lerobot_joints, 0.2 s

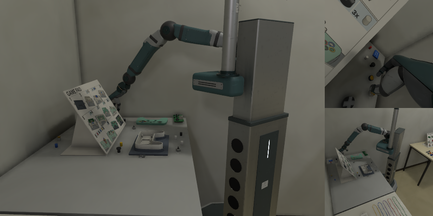R joints -34 67 73 2 -13, 627 399 839, 10 -10 -99, 71 70 0, 17, tips 15 25 124, 15 69 125, 6 44 74. Torso joints 717. Base. Camera -691 879 1178, 82 -52 -23, -54 -84 -1
{"j1.pos": -34.4, "j2.pos": 67.4, "j3.pos": 73.3, "j4.pos": 1.7, "j5.pos": -12.7, "grip.pos": 17, "thumb_x.pos": 14.9, "thumb_y.pos": 24.7, "thumb_z.pos": 124.2, "index_x.pos": 15.1, "index_y.pos": 69.1, "index_z.pos": 125.4, "middle_x.pos": 6.4, "middle_y.pos": 43.6, "middle_z.pos": 73.9, "t1.pos": 717.1, "forward.pos": 0.0, "left.pos": 0.0, "turn_left.pos": 0.0}

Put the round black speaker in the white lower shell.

{"j1.pos": -34.5, "j2.pos": 67.2, "j3.pos": 73.7, "j4.pos": 1.5, "j5.pos": -12.7, "grip.pos": 18, "thumb_x.pos": 14.6, "thumb_y.pos": 24.1, "thumb_z.pos": 124.4, "index_x.pos": 14.9, "index_y.pos": 69.4, "index_z.pos": 125.5, "middle_x.pos": 6.3, "middle_y.pos": 43.6, "middle_z.pos": 74.0, "t1.pos": 717.1, "forward.pos": 23.6, "left.pos": 0.2, "turn_left.pos": 0.9}
